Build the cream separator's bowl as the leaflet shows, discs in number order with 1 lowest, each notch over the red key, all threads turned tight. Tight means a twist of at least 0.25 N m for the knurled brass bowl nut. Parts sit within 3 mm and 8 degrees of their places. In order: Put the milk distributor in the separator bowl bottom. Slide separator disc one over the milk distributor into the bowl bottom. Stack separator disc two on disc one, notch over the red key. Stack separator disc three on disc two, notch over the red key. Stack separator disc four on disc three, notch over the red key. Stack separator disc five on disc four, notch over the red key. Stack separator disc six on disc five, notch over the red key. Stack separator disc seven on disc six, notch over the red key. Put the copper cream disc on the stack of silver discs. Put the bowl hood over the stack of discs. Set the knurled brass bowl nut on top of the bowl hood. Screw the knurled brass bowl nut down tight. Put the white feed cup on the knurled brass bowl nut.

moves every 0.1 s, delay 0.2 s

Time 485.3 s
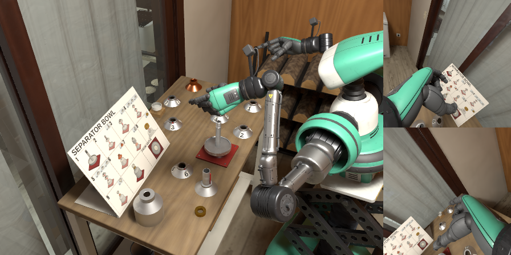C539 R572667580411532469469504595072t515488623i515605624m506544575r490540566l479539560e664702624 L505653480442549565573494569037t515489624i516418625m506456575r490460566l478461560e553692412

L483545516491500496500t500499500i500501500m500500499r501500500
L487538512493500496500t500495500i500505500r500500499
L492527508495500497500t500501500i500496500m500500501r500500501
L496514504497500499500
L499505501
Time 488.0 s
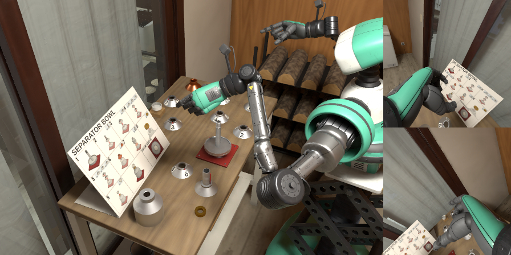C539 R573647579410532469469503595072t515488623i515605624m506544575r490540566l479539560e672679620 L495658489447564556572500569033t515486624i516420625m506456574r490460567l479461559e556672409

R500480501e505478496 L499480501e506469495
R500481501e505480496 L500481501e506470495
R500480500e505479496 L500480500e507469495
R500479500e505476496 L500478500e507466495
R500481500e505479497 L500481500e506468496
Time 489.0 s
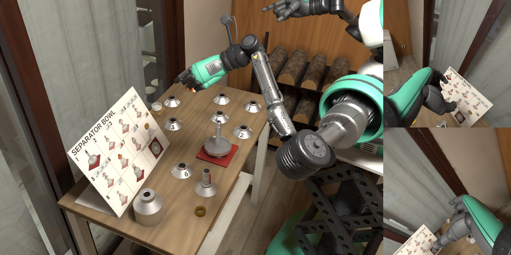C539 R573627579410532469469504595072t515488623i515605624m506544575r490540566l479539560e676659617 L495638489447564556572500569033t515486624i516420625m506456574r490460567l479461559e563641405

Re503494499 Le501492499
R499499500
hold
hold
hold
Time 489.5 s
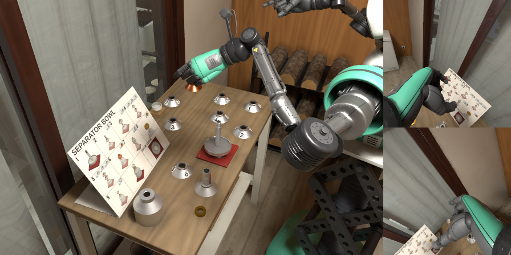C539 R573624579411533469469505595072t515488623i515605624m506544575r490540566l479539560e678653616 L495635489447564556572500569033t515486624i516420625m506456574r490460567l479461559e564633404

L501507499499501499500t500498500i500501500r500500499
L502519498498502499500t500499500e490544506
L502533498498503499500e489570511
L501544497498503498500e498575512
L501549495498503498500e510564508
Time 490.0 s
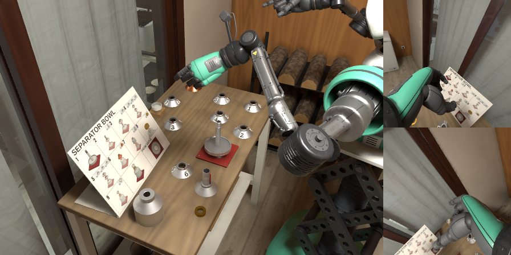C539 R573623579411532469469505595072t515488623i515605624m506544575r490540566l479539560e678653616 L495638489448565556574500568032t515485624i516420625m506456574r490460566l479461559e562642405

L502551494497503498500
L502551494497503498500
L502551494497503498500
L503551495497503498500e528526494
L504551495497504497500e528520493
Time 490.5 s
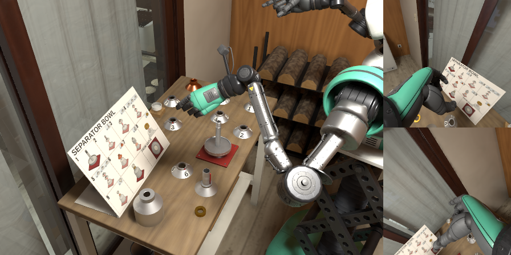C539 R573623579411532469469505595072t515488623i515605624m506544575r490540566l479539560e678653616 L496664486454569556577500563032t515485624i516420625m506456574r490460566l479461559e568674408

L507551494497504497500e529518493
L511550494497503498500e531517492
L515548494497503498500e531513492
L517548494497504498500e531509492
L520548494497504498500e532507492
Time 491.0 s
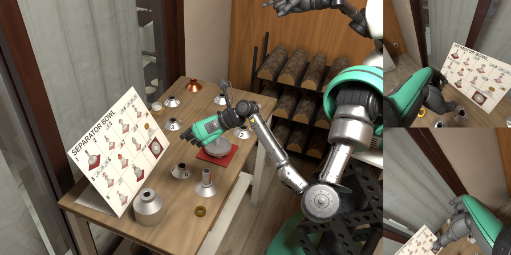C539 R572623579411533469469505595072t515488623i515605624m506544575r490540566l479539560e678653616 L499692483461574554581500558032t515485624i516420625m506456574r490460566l479461559e583686405

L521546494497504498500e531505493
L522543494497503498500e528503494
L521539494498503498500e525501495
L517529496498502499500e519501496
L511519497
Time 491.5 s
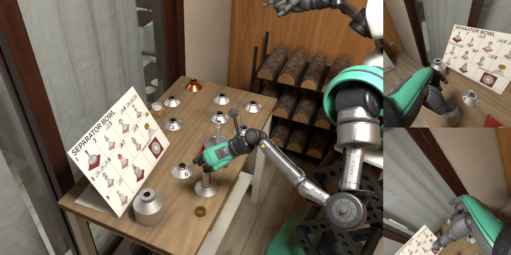C539 R573623579411532469469505595072t515488623i515605624m506544575r490540566l479539560e678653616 L509717480467579553585500552032t515485624i516420625m506456574r490460566l479461559e600690401

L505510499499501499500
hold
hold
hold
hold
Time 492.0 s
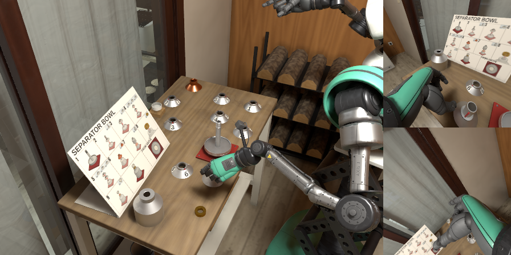C539 R573623579411532469469505595072t515488623i515605624m506544575r490540566l479539560e678653616 L514727478470580552586500550032t515485624i516420625m506456574r490460566l479461559e605690400

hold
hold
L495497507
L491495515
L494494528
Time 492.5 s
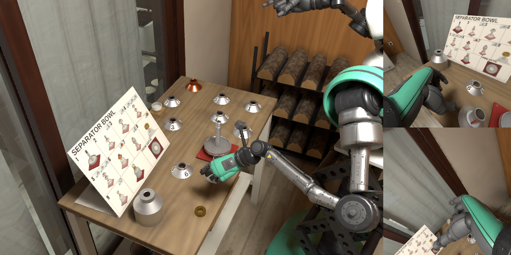C539 R573623579411532469469505595072t515488623i515605624m506544575r490540566l479539560e678653616 L514727478470580552586500550032t515485624i516420625m506456574r490460566l479461559e605690400

L502495537e477513518
L517499532501501501500e491511514
L530504521e508508506
L530506510e514505501
L521504503e511501499
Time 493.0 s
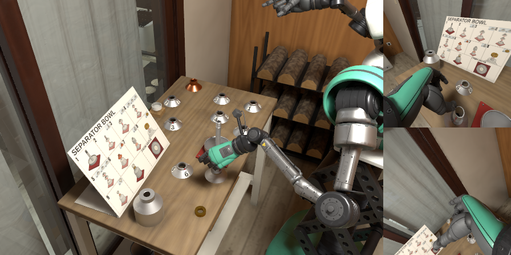C539 R572623580411532469469505595072t515488623i515605624m506544575r490540566l479539560e678653616 L515725492470580552587500550032t515485624i516420625m506456574r490460566l479461559e596695407

L511503501
hold
L500500500
hold
hold
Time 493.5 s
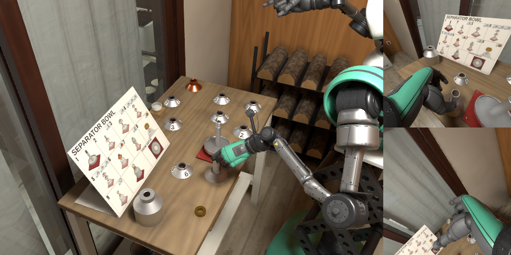C539 R573623579411532469469505595072t515488623i515605624m506544575r490540566l479539560e678653616 L524727495470579553587500550032t515485624i516420625m506456574r490460566l479461559e601697407

hold
L497506505t500499500i500501500
L493512510t500492499i500508499m500500499r500500499
L491515513499500500500t500498500i500502500m501500500r500500501
L492516512t500494500i500506500m500500499r499500500
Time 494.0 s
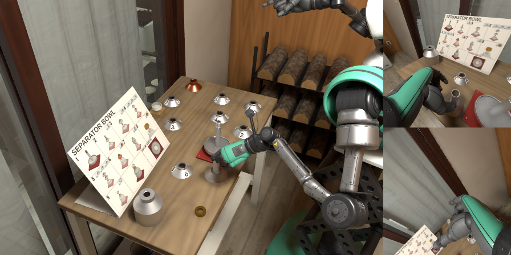C539 R573623579411532469469505595072t515488623i515605624m506544575r490540566l479539560e678653616 L524728496470580553587500550032t515485624i516421625m506456574r490460566l479461559e601697408

L496515508t500502500i500498500m500500501r500500501
L499512503e499501502
L500507500e499499499
hold
hold
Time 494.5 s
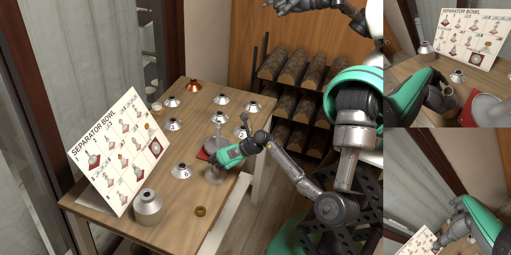C539 R572623579411532469469505595072t515488623i515605624m506544575r490540566l479539560e678653616 L520736501470580552587500550026t515482624i516424625m506456574r490460566l479461559e599701413

hold
Lt500497500i500501500
Lt500495500i500504500
hold
Lt500496500i500504500
Lt500497500i500503500
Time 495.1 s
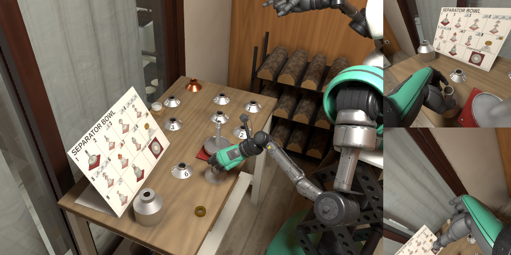C539 R573623579411532469469505595072t515488623i515605624m506544575r490540566l479539560e678653616 L520737501470580552587500550023t515479624i516426625m506456575r490460566l479461559e599701413

Lt500497500i500503500
Lt499497500i499503500
Lt499497500i499503500
Lt500497500i500503500
Lt500496500i500503500
Lt500502500i500503500
Li500503500
Lt500497499m500500499r500500499
Lt501491498i501506498m500500497r500500497l500499498
Lt501490498i501506498l501500497
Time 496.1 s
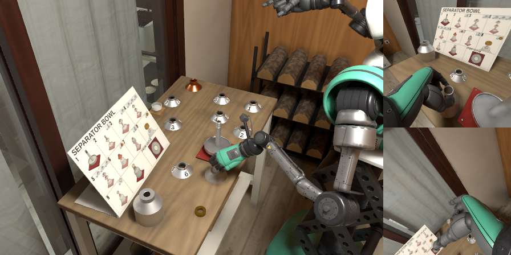C539 R573623579411532469469505595072t515488623i515605624m506544575r490540566l479539560e678653616 L520737500470580552587500550015t515475624i515434625m506456574r490460566l479461559e599701413

L500499500i501506498m500500497r500500497l501500497
L500496500m500500497r500500497l501500498
L500489500i501507499m500500497r500500497l500500498
L500481501m500500497r500500497l500500498
L500473504m500500497r500500497l500500498
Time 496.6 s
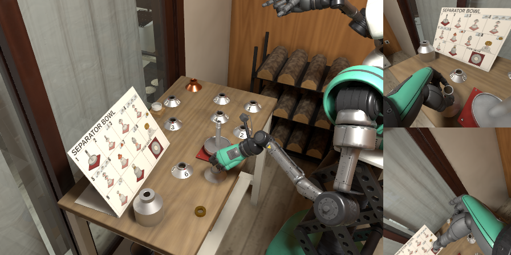C539 R572623579411532469469505595072t515488623i515605624m506544575r490540566l479539560e678653616 L521736501470580552587500550012t515472624i516434625m506456570r490460562l479461556e598701413

L500467507e488500505
L501460512t501493499m500500497r500499497l500499498e482502510
L502454516500499500500e477505518
L502451518m500500497e474506525
L502450519m500499498r499499499l500499499e471505530
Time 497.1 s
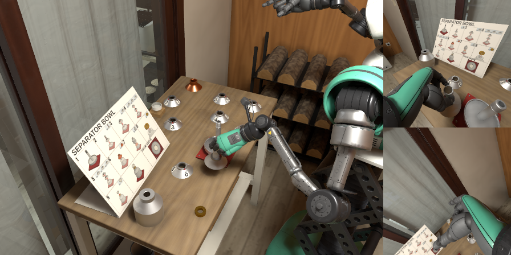C539 R573623579411532469469505595072t515488623i515605624m506544575r490540566l479539560e678653616 L521719504470580552587500550012t515472624i516434625m506456566r491460558l479460552e593701415

L502452523e468504537
L503456527500499500500e467503545
L504467536r500498499l500499499e471501551
L505481543e478500551
L506499540e489501539
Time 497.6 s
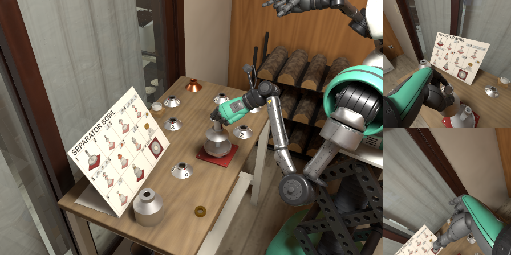C539 R573623579411532469469505595072t515488623i515605624m506544575r490540566l479539560e678653616 L522694517469580551586500552013t515472624i516434625m506455563r490459557l478459551e577704433

L505513531e499503523
L503518517501499500500e505504508
L501517505
L500511500
hold
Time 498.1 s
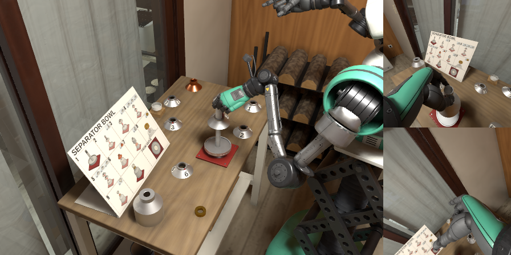C539 R572623580411532469469505595072t515488623i515605624m506544575r490540566l479539560e678653616 L524698533469580551585500552013t515472624i516434625m506455563r490457556l478458550e572705451

hold
hold
hold
hold
L500503500500501500500
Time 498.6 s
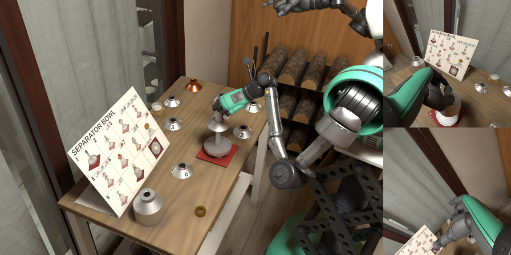C539 R573623580411532469469505595072t515488623i515605624m506544575r490540566l479539560e678653616 L524700533469580551585500552013t515472624i516434625m506455563r490457556l478458550e574706449

L500507501500502500500
L501510500
L501512500
L500518500
L500524500
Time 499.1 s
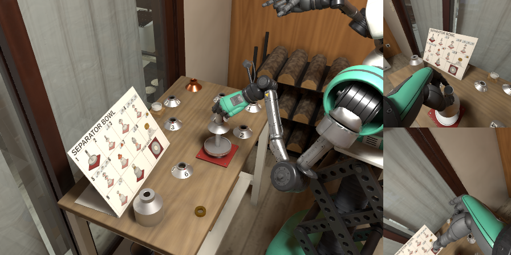C539 R572623579411532469469505595072t515488623i515605624m506544575r490540566l479539560e678653616 L524703533470580552586500551013t515472624i516434625m506455563r490457556l478458550e575706448

L501527499
L501527499e506502490
L500527499e505501491
L500527500e506502492
L501523500
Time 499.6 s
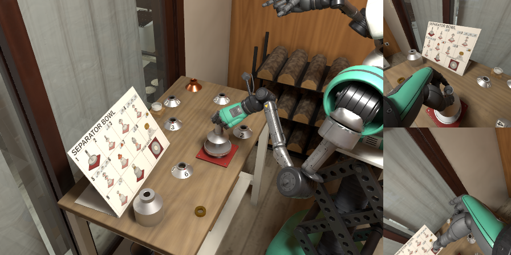C539 R573623579411532469469505595072t515488623i515605624m506544575r490540566l479539560e678653616 L524718533469580552586500551013t515472624i516434625m506455563r490457556l478458550e579708442

L501520499
L500514500
L500509500
hold
hold
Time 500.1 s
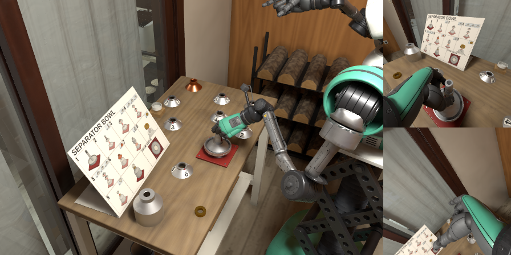C539 R573623579411532469469505595072t515488623i515605624m506544575r490540566l479539560e678653616 L524727533469580552586500551013t515472624i516434625m506455563r490457556l478458550e582709441

hold
Lt501495499i500505499
Lt500498500i500502500
Lt500501500i500499500
Lt500501500i500499500
L500501500t500502500i500498500
Lt500502500i500498500
Lt500506500i500494500m500500502r500501501l500501501
Lt500511500i500489500m500501505r500501502l501503503
Lt500513500i500489500m500500506r500502506l500501504
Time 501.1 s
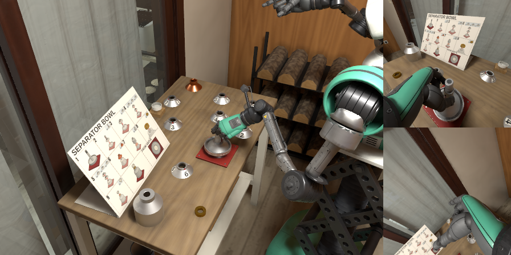C539 R573623579411532469469505595072t515488623i515605624m506544575r490540566l479539560e678653616 L524728533469580552586500551016t515474624i516431626m506455563r490457556l478458550e582709440

Li500492500m500500506r500501504l500501503
Lm500500505l501501506
Lm500501504r500502503l501501504
Lm500501503r500502503l501500504
Lr500501503
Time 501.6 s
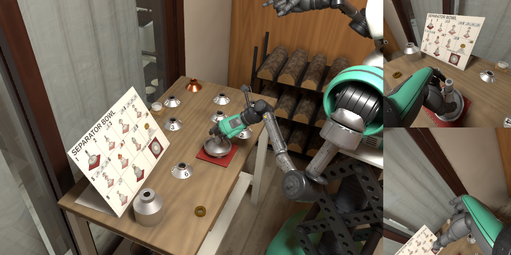C539 R573623579411532469469505595072t515488623i515605624m506544575r490540566l479539560e678653616 L524728533469580552586500551036t515488624i516418626m506456571r490459561l478461556e582709440

Ll500500501
Lr500499501
L501498499r500499501
L503491494r500499501
L506482489r500500501
L511471484500501500500e497494486
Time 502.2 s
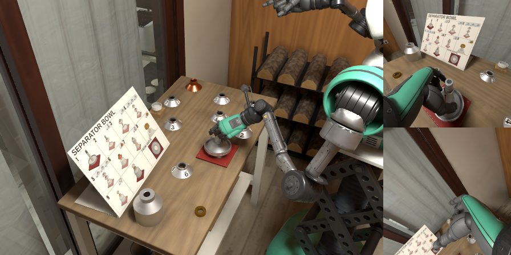C539 R573623579411532469469505595072t515488623i515605624m506544575r490540566l479539560e678653616 L524728533469580552586500551037t515489624i516418626m506457574r490460565l479461559e582709440

L515464483500502500500e495493486
L519461495500506500500e493495496
L522465513500510500500e491499510
L520478532500513500500e491502522
L517492545501515500500e492503528
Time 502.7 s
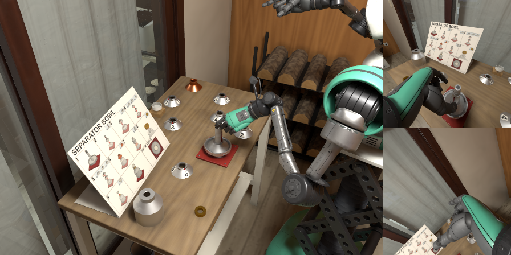C539 R573623579411532469469505595072t515488623i515605624m506544575r490540566l479539560e678653616 L531712527471580553588500547037t515489624i516418626m506457574r490460566l479461559e580706435

L517501550501516500500
L519507548501516501500
L520511547501516501500
L521513546502516500500e499501521
L521515546502516499500e499500520
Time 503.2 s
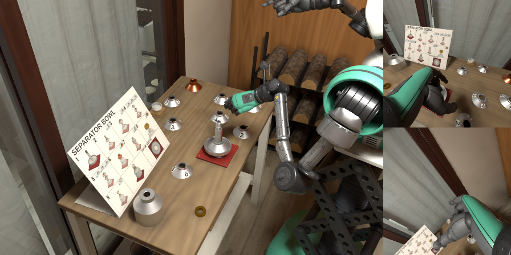C539 R572623580411532469469505595072t515488623i515605624m506544575r490540566l479539560e678653616 L541708549486579560597500522037t515489624i516418626m506457574r490460566l479461559e577708449

L520518545501516500500e500500521
L520520544501516500500e501500521
L520522544502516500500e501500521
L519524543502516499500e501499521
L519527542501516499500e501497522
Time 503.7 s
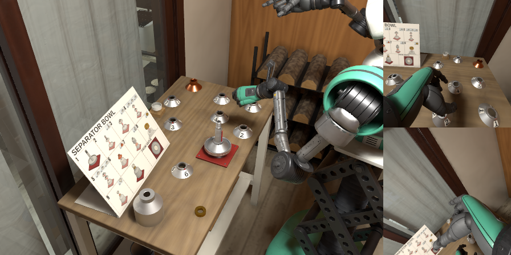C539 R573623579411532469469505595072t515488623i515605624m506544575r490540566l479539560e678653616 L553716574504578562600500493037t515489624i516418626m506457574r490460566l479461559e577708461

L518529540501516500500
L516531539502515500500
L514532536502515499500
L513530533501514499500
L509524524501510499500
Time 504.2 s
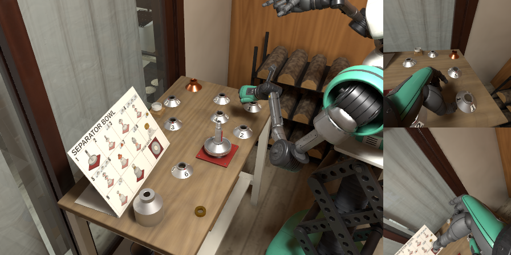C539 R573623579411532469469505595072t515488623i515605624m506544575r490540566l479539560e678653616 L563731597522577560594500465037t515489624i516418626m506457574r490460566l479461559e578707474

L505516516501506500500
L503508507500503500500
L501503502500501500500
hold
hold
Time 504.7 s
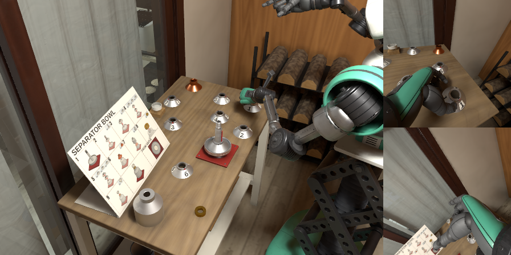C539 R573623579411532469469505595072t515488623i515605624m506544575r490540566l479539560e678653616 L568741608533576556586500450037t515489624i516418626m506457574r490460566l479461559e578704483

hold
L503506505t500499500
L505512510t500495500i500505500m500500499r500500499l500500499
L506515513t500498500i500502500m500499500r499500500l501500500
L505516512t500498500i500502500
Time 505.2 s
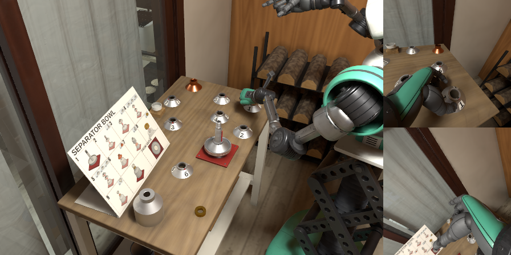C539 R572623579411532469469505595072t515488623i515605624m506544575r490540566l479539560e678653616 L569743610533576556586500450036t515489624i516418626m506457574r490460566l479461559e579704484

L503515508501500499500t500493499i500506499m500500499r500499499l500500499
L501512503t500499500i500502500m500500501r500500501l500500501e502498505
L500506500i500499500r500500501l500500501e499499502
Lm500500501r500500501
hold
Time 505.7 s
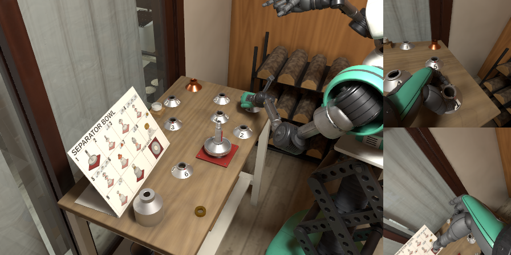C539 R573623579411532469469505595072t515488623i515605624m506544575r490540566l479539560e678653616 L570751614534575557586500450028t515483624i516424625m506456574r490460566l479461559e583703490

hold
Lt500497500i500503500
Lt500494500i500505500
hold
Lt500499500i500501500
Lt500496499i500505499m500500499r500500499l500500499
Lt499494499i500507499m500500497r500500497l500500497
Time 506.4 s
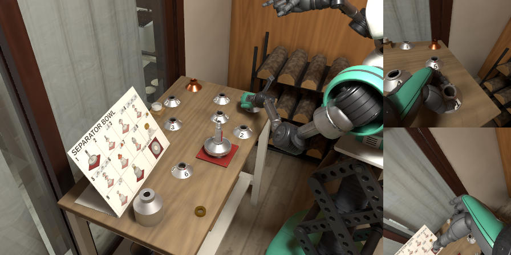C539 R573623579411532469469505595072t515488623i515605624m506544575r490540566l479539560e678653616 L570751614534575557586500450027t516482625i516424626m506456574r490460566l479461560e583703490

Ll501500497
L500500500t499493499i500507499m500500497r500500497
L500499500t500493499m500500497r500500497l501499498
L500498500m500500497
L500497500t500493499i501507499m500500497r500499498l500499498
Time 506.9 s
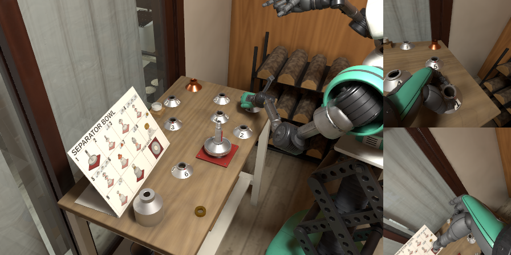C539 R573623579411532469469505595072t515488623i515605624m506544575r490540566l479539560e678653616 L570751614534575557586500450024t515481624i515426625m506456571r490460563l479461557e583703490

L500490499
L499482497t500491499i501508499m500500498r500499498l500499498
L494478490500501500500t500494499i500505499m500500497r500499498
L488477480500502500500t500495500i500504500m500500499
L482476471500504500500t501494499i501506499
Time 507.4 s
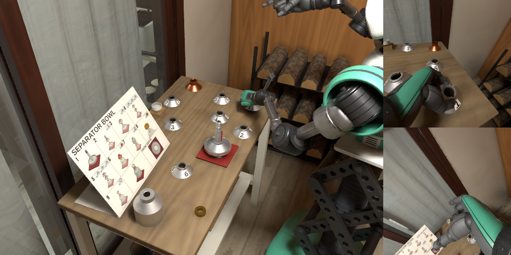C539 R573623580411532469469505595072t515488623i515605624m506544575r490540566l479539560e678653616 L570746614533575557586500450023t515480624i515427625m506456567r490459560l479459554e581703489

L478475464500505500500t501493499i501507499m500499500e470494463
L476474461500505500500t501492499i501508499m500499498r499499498l500500499e469490461
L476474460500504499500t501491498i501509498l500500498e472488461
L476475460500504499500t501490498i501510498m500500498
L476475461500505499500t501489498i501511498r500499499l500499499
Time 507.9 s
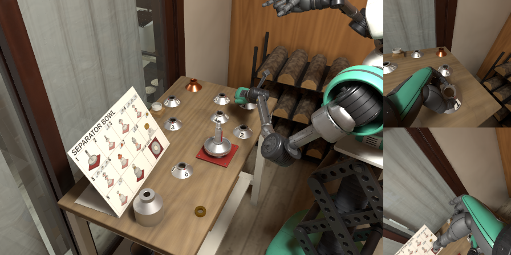C539 R572623579411532469469505595072t515488623i515605624m506544575r490540566l479539560e678653616 L561733598536575555583500444023t515479624i515427625m506455565r490458558l479459553e569701472

L476474461500505500500m500500499r500499499
L475473461500505500500
L475474460500505499500
L475474460500505499500
L474474461500505500500
